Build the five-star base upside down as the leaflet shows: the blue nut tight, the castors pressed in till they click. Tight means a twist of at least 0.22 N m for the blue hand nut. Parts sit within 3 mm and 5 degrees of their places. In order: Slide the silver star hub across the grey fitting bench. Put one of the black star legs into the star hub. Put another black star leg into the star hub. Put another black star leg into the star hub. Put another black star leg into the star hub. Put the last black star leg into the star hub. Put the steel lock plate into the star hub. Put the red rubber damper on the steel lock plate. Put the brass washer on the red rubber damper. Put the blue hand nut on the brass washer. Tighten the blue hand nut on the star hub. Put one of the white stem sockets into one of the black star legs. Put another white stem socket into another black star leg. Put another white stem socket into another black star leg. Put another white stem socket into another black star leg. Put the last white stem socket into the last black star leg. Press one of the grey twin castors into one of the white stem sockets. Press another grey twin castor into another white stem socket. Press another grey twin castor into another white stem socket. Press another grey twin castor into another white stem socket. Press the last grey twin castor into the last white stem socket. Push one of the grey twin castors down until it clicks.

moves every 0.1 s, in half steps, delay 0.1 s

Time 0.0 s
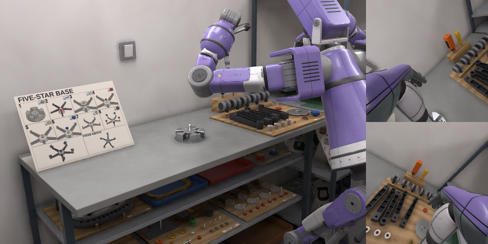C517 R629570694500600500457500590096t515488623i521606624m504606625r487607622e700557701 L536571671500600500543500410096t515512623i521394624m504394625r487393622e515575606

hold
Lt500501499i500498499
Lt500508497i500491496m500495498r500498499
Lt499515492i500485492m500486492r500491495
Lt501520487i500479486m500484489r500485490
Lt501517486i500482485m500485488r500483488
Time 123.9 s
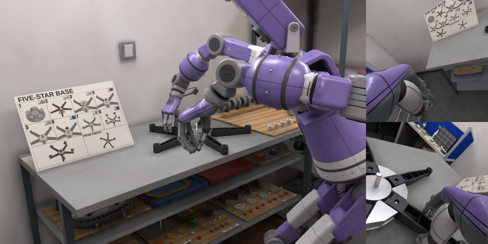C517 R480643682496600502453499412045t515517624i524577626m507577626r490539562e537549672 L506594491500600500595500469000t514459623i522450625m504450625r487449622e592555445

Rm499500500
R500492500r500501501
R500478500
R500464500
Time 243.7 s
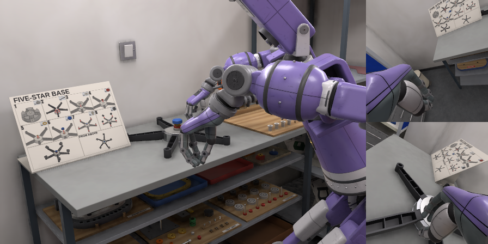C517 R509630667500600501406500466024t515528625i524566626m507567625r490541566e602563675 L508594470500600500595500470000t514459623i522450625m504450625r487449622e595556424

hold
hold
R500498500
hold
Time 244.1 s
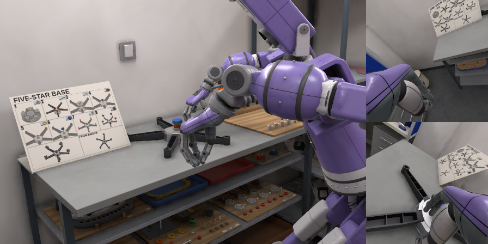C517 R509630667501600500409500458053t515513625i524581626m507581625r490541566e601564675 L508594470500600500595500470000t514459623i522450625m504450625r487449622e595556424

hold
hold
R499500502500508500500t500506500i500495500m499495500
R499500502500518500500
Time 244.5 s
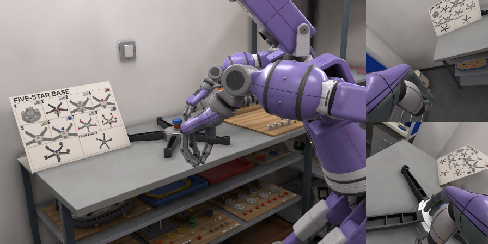C517 R509630667501600500409500459053t515513625i524581626m507581625r490541566e601564675 L508594470500600500595500470000t514459623i522450625m504450625r487449622e595556424

R500500500500520500500t500506500i500495500m500495500
Rt500505500i500494500m500495500
Rt500505500i500494500m500495500
Rt500504500i500494500m500495500
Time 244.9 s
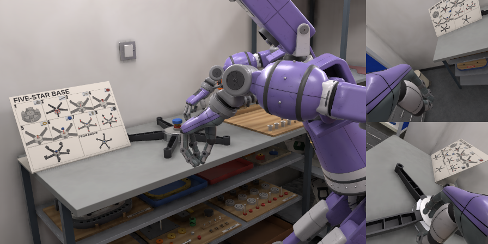C517 R509630667500600500405500468038t515520625i524574626m506574625r490541566e602563675 L508594470500600500595500470000t514459623i522450625m504450625r487449622e595556424

R500500500500514500500t500505500i500494500m500495500
R500500500500530500500t500505500i500494500m500495500
R500500500500524500500t500506500i500494500m500495500
R500500500t500506500i500494500m500495500
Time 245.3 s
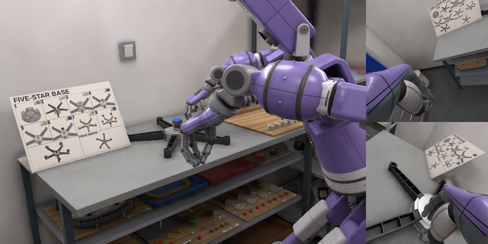C517 R509630667501600500402501481026t515526625i524566626m506568625r490541566e603562675 L508594470500600500595500470000t514459623i522450625m504450625r487449622e595556424

Rt500506500i500494500m500495500
Rt500505500i500494500m500495500
Rt499506500i500493500m500495500
Rt499506500i500493500m500495500
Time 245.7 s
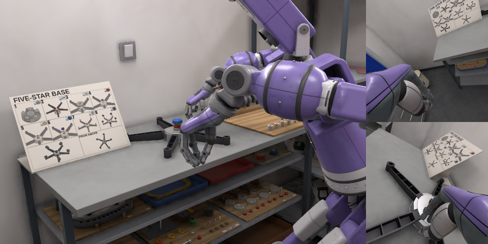C517 R509630667501600500402500482012t516533625i524559626m506561625r490541566e603562675 L508594470500600500595500470000t514459623i522450625m504450625r487449622e595556424

R500500500500496500500t500497500i500506500m500503500
R500500500500480500500t500489499i500514499m500510499
R500500500500468500500t500483499i500519499m500516499
R498500499499466502500t500482500i500519500m500517500
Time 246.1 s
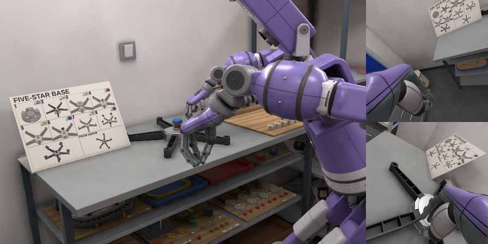C517 R509630667501600500404501473021t515529625i524565625m506566625r490541566e603562675 L508594470500600500595500470000t514459623i522450625m504450625r487449622e595556424

R498500499500474500500t500486500i500513500m500513501
R500500500500486500500
Rm500503500
hold
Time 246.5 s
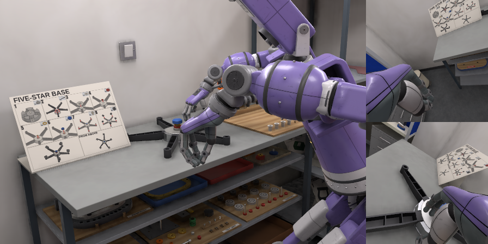C517 R509630667500600500409500459053t515513624i524581625m506581626r490541566e601563675 L508594470500600500595500470000t514459623i522450625m504450625r487449622e595556424

R503500499
hold
hold
hold
R499500502500502500500t500505500i500496500m500496500
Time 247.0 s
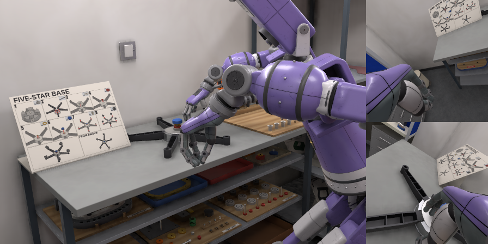C517 R509630667500600500409500459054t515512624i524581625m506581625r490541566e601563675 L508594470500600500595500470000t514459623i522450625m504450625r487449622e595556424

R499500502500512500500t500506500i500495500m500495500
R498500499500518500500i500495500m500495500
R500500500502514501500t500504500i500495500m500495500
Rt500504500i500495500m500495500
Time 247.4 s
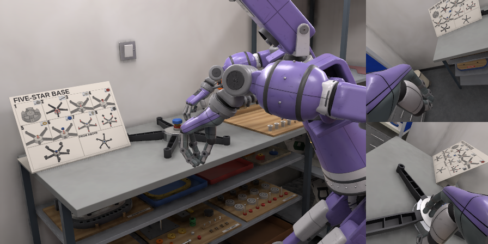C517 R509630667500600500406500467043t515518624i524576625m506576625r490541566e602563675 L508594470500600500595500470000t514459623i522450625m504450625r487449622e595556424

Rt500504500i500495500m500495500
R498502499498508499500t500504500i500495500m500495500
R500502500498528499500t500504500i500495500m500495500
R500500500500530500500t500504500i500495500m500495500
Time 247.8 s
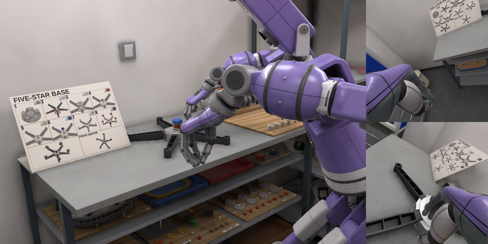C517 R509630667500600500404500472032t515522624i524569625m506570625r490541566e602562675 L508594470500600500595500470000t514459623i522450625m504450625r487449622e595556424

Rt500504500i500495500m500495500
Rt500505500i500495500m500495500
Rt500505500i500495500m500495500
Rt500505500i500495500m500495500
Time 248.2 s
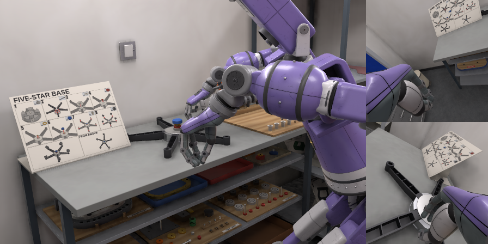C517 R509630667500600500401500483021t515527624i524563625m506564625r490541566e603561675 L508594470500600500595500470000t514459623i522450625m504450625r487449622e595556424

Rt500505500i500495500m500495500
R500500500500498500500t500498500i500505500m500505500
R500500500500484500500t500491500i500512500m500512500
R500500500500470500500t500485500i500518500m500517500
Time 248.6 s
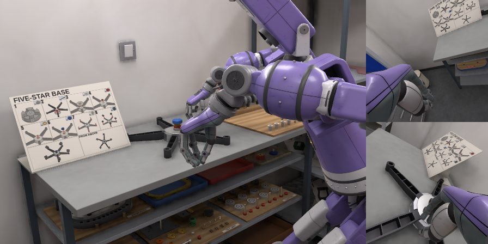C517 R509630667500600500402500481017t515530625i524562625m506562625r490541566e603561675 L508594470500600500595500470000t514459623i522450625m504450625r487449622e595556424

R500500500500466500500t500484500i500517500m500516500
R498500499499470502500
R498500499500482500500
R500500500
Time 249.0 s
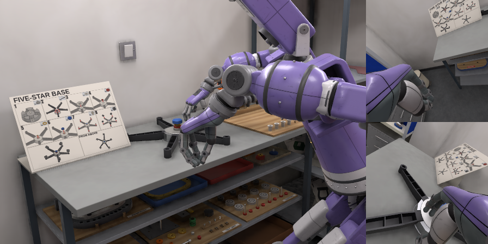C517 R508630667499600500408499460052t515513625i524581626m506581625r490541566e601563675 L508594470500600500595500470000t514459623i522450625m504450625r487449622e595556424

hold
R503500499
hold
hold
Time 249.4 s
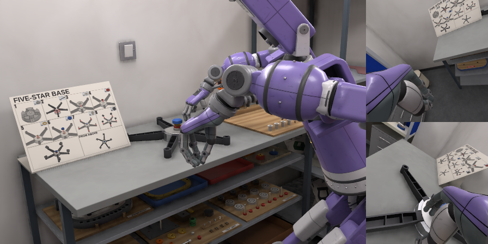C517 R509630667500600500409500459054t515512625i524581625m506581625r490541566e601563675 L508594470500600500595500470000t514459623i522450625m504450625r487449622e595556424

hold
R500500500500506500500t500507500i500495500m500495500
R500500500500518500500
R500500500500520500500i500495500m500495500
Rt500504500i500495500m500495500
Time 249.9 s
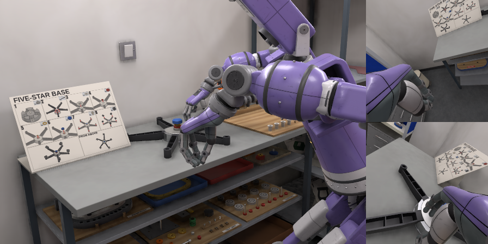C517 R509630667500600500407500464045t515517625i524578626m506578625r490541566e602562675 L508594470500600500595500470000t514459623i522450625m504450625r487449622e595556424

Rt500504500i500494500m500495500
R500500500t500504500i500494500m500495500
R500500500500514500500t500504500i500494500m500495500
R500500500500530500500t500505500i500494500m500495500
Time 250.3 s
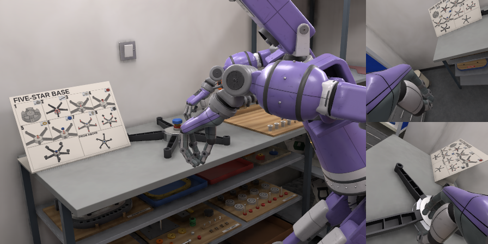C517 R509630667500600500405500469034t515522625i524571626m506572625r490541566e602562675 L508594470500600500595500470000t514459623i522450625m504450625r487449622e595556424

R500500500500524500500t500505500i500494500m500495500
Rt500505500i500494500m500495500
Rt500505500i500494500m500495500
Rt499505500i499494500m500495500
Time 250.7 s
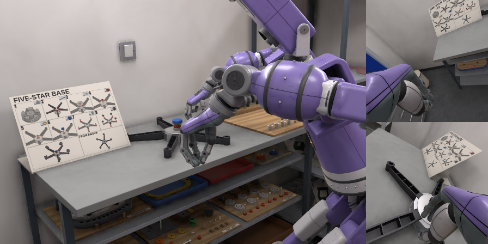C517 R509630667500600500402500483022t516527625i524564626m506565625r490541566e603560675 L508594470500600500595500470000t514459623i522450625m504450625r487449622e595556424

Rt499505500i499494500m500495500
Rt500505500i500494500m500495500
R500500500500496500500t500497500i500507500m500504500
R500500500500480500500t500490500i500514500m500511500
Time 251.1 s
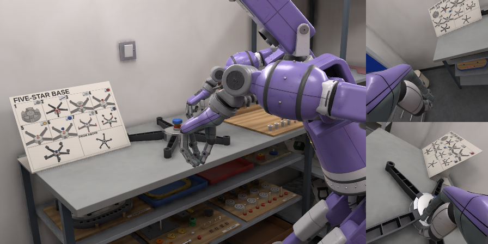C517 R509630667500600500402500483009t515533625i524556626m506559626r490541566e603560675 L508594470500600500595500470000t514459623i522450625m504450625r487449622e595556424

R498500499500468500500t500484500i500519500m500517500
R498500499499466502500t500483500i500518500m500517500
R500498500499474502500m500512500
R500498500500486500500
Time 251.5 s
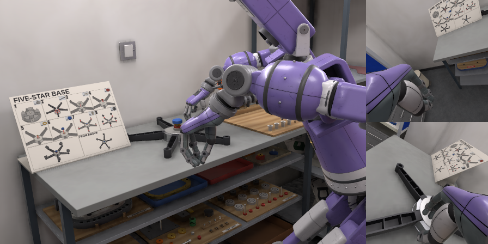C517 R509630667500600500406500465041t515519625i524575626m506575626r490541566e602562675 L508594470500600500595500470000t514459623i522450625m504450625r487449622e595556424

hold
hold
R500500500500500500500
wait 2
R500502500500504500500t500506500i500496500m500496500
R502502501500514500500t500507500i500495500m500495500
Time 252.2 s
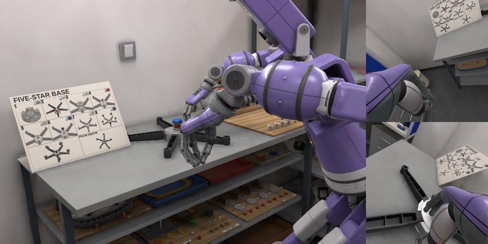C517 R509630667500600500409500459053t515513625i524581626m506581626r490541566e601562675 L508594470500600500595500470000t514459623i522450625m504450625r487449622e595556424

R502502501500520500500t500507500i500494500m500495500
R502500501500514500500t500505500i500494500m500494500
Rt500505500i500494500m500494500
Rt500505500i500493500m500494500
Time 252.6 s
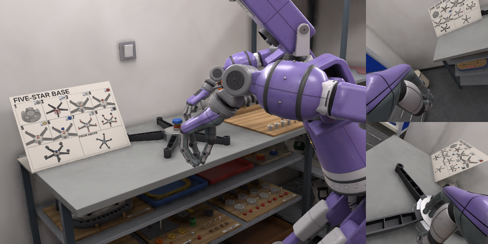C517 R509630667500600500405500469039t515520625i524574626m506575626r490541566e602561675 L508594470500600500595500470000t514459623i522450625m504450625r487449622e595556424

R500500500500508500500t500505500i500493500m500494500
R500500500500526500500t500506500i500493500m500494500
R501500498500528500500t500506500i500493500m500494500
Rt500506500i500493500m500494500
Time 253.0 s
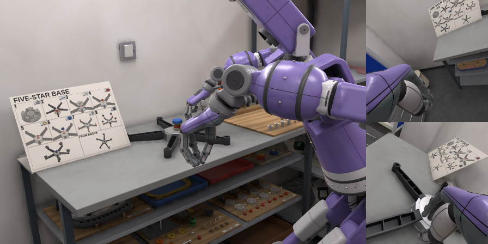C517 R509630667500600500403500476025t515526625i524566626m506567626r490541566e603560675 L508594470500600500595500470000t514459623i522450625m504450625r487449622e595556424

Rt500506500i500493500m500494500
Rt500506499i500493499m500494499
Rt500506499i500493499m500494499
Rt500505500i500494500m500495500
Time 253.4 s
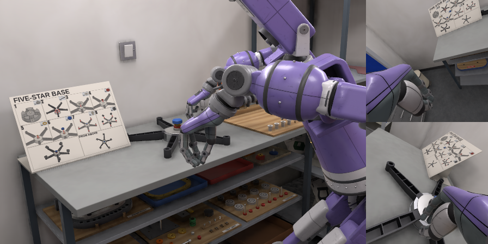C517 R509630667500600500401500483009t515534625i524557626m506560625r490541566e603560674 L508594470500600500595500470000t514459623i522450625m504450625r487449622e595556424

R500500500500498500500t500498500i500502500m500503500
R498500499500486500500t500490500i500513500m500510500
R498500499500470500500t500485500i501518501m500515500
R500500500500464500500t500482500i500517500m500517500
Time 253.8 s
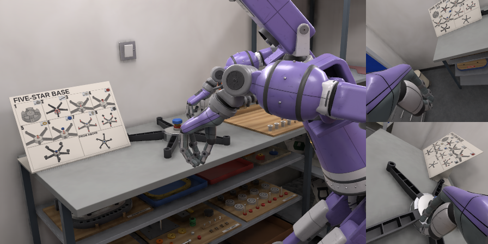C517 R509630667500600500402500479009t515534624i524557626m506560625r490541566e603560675 L508594470500600500595500470000t514459623i522450625m504450625r487449622e595556424

R500500500500470500500t500484500i500517499m500516500
R500500500500482500500t500489500i499512499
hold
R499500502
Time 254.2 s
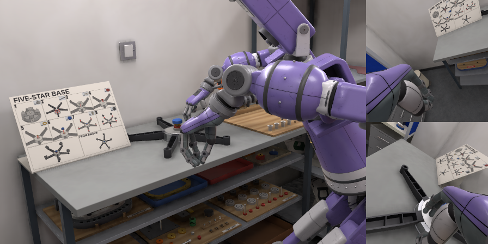C517 R509630667500600500409500459050t515515625i524579625m506580625r490541566e601562675 L508594470500600500595500470000t514459623i522450625m504450625r487449622e595556424

hold
hold
R500498500
hold
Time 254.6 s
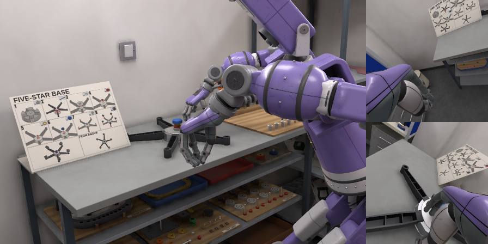C517 R509630667500600500409500459054t515512625i523581625m506581625r490541566e601562675 L508594470500600500595500470000t514459623i522450625m504450625r487449622e595556424

hold
Rt500504500i500498500m500498500
R500502500500510500500t500507500i500495500m500495500
R500502500500522500500
R502500501500518500500t500505500i500495500m500495500
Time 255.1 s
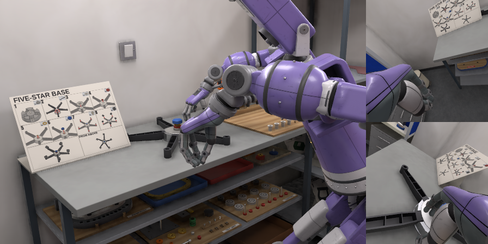C517 R509630667500600500408500461048t515516625i523579625m506579625r490541566e601562675 L508594470500600500595500470000t514459623i522450625m504450625r487449622e595556424

Rt500504500i500495500m500495500
Rt500504500i500495500m500495500
R500502500500504500500t500504500i500495500m500495500
R500502500500522500500t500504500i500495500m500495500
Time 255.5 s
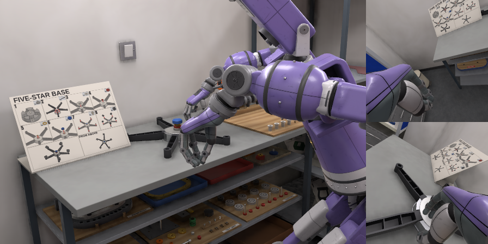C517 R509630667500600500405500469036t515521625i523573625m506573625r490541566e602561675 L508594470500600500595500470000t514459623i522450625m504450625r487449622e595556424

R500500500500530500500t500505500i500495500m500495500
Rt500505500i500495500m500495500
Rt500505500i500495500m500495500
Rt500505500i500495500m500495500
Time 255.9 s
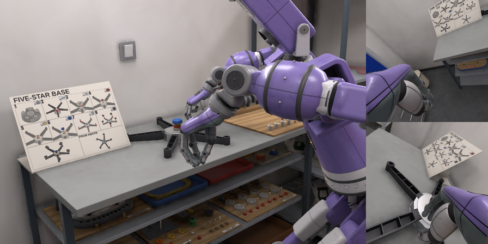C517 R509630667500600500402500483025t515527625i523566625m506567625r490541566e603559674 L508594470500600500595500470000t514459623i522450625m504450625r487449622e595556424

Rt499505500i500495500m500495500
Rt499505500i500495500m500495500
Rt500501500i500499500m500501500
R498500499500490500500t500492500i500508500m500508500
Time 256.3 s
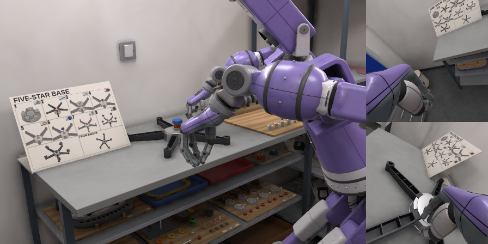C517 R509630667500600500402500483012t515533625i523560626m506560625r490541566e603559674 L508594470500600500595500470000t514459623i522450625m504450625r487449622e595556424

R498500499500472500500t500486500i500515500m500514500
R500500500500466500500t500482500i500518500m500517500
R500500500500468500500t500486500i500514500m500513500
R500500500500478500500m500508500
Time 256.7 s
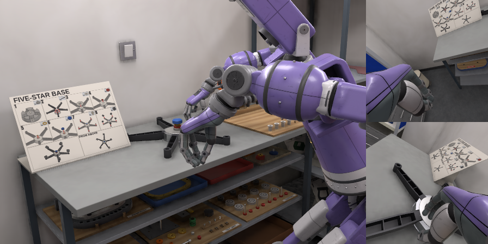C517 R509630667500600500405500468038t515521625i524574626m506573625r490541566e602561675 L508594470500600500595500470000t514459623i522450625m504450625r487449622e595556424

hold
R502500501
R501500498
hold
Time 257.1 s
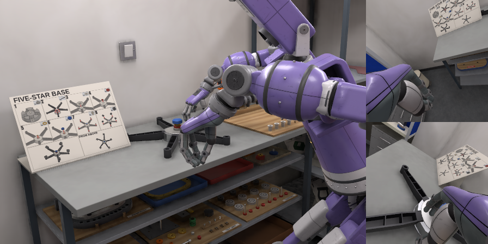C517 R509630667500600500409500459054t515513625i524581626m506581625r490541566e601562675 L508594470500600500595500470000t514459623i522450625m504450625r487449622e595556424

hold
hold
R502500501498504499500t500507500i500496500m500496500
R502500501498514499500t500508500i500495500m500495500
R501500503500520500500i500495500m500495500
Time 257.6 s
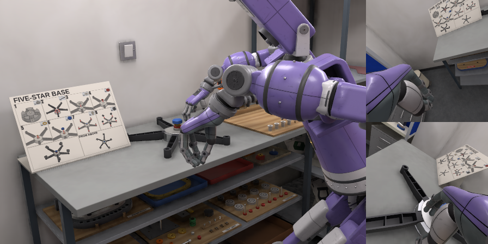C517 R509630667500600500408500460052t515514625i524581626m506581625r490541566e601561675 L508594470500600500595500470000t514459623i522450625m504450625r487449622e595556424

R499500502502514501500t500506500i500495500m500495500
R500500500500506500500t500505500i500495500m500495500
Rt500505500i500495500m500495500
R500500500500508500500t500505500i500494500m500495500
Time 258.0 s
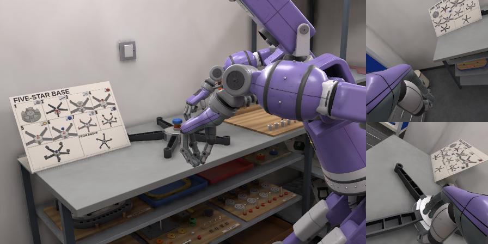C517 R509630667500600500405500469036t515523625i524574626m506574625r490541566e602560675 L508594470500600500595500470000t514459623i522450625m504450625r487449622e595556424

R500500500500526500500t500506499i500494500m500495500
R500498500500528500500t500506499i500494500m500495500
Rt500505500i500494500m500495500
Rt500503500i500494500m500495500
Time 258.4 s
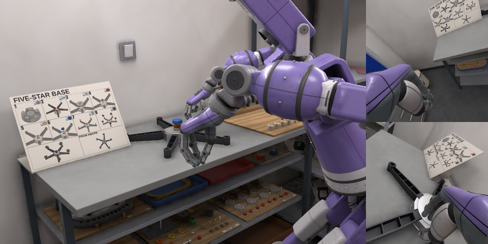C517 R509630667500600500402500482023t515529624i524566626m506567625r490541566e603559674 L508594470500600500595500470000t514459623i522450625m504450625r487449622e595556424

Rt500503500i500494500m500495500
Rt500504500i500494500m500495500
Rt500504500i500494500m500495500
Rt500498500i501500500m500501500
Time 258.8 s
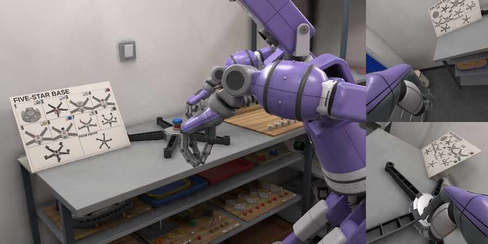C517 R509630667500600500401500483012t515533624i524559626m506561625r490541566e603558674 L508594470500600500595500470000t514459623i522450625m504450625r487449622e595556424

R500500500500486500500t500491500i500511500m500508500
R500500500500470500500t500485500i500516500m500514500
R500500500500466500500t500483500i500519500m500517500
R500500500500470500500t500486500i500515500m500514500
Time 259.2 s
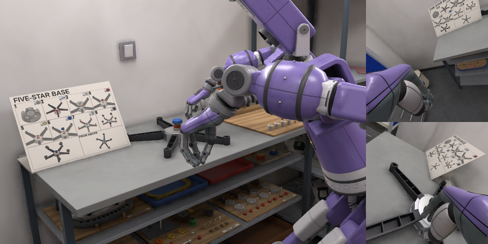C517 R509629667500600500404500473025t515527625i524566626m506567625r490541566e602559675 L508594470500600500595500470000t514459623i522450625m504450625r487449622e595556424

R500500500500480500500m500509500
hold
R500502500
R501502498t500499500
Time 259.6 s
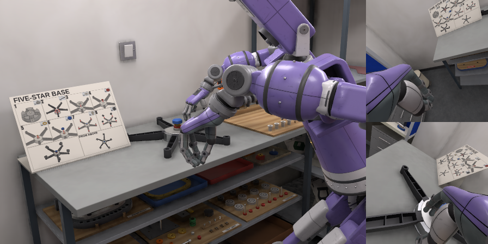C517 R509629667500600500409500459053t515513625i524581626m506581625r490541566e600561675 L508594470500600500595500470000t514459623i522450625m504450625r487449622e595556424

hold
R500500500502500501500
hold
R500500500
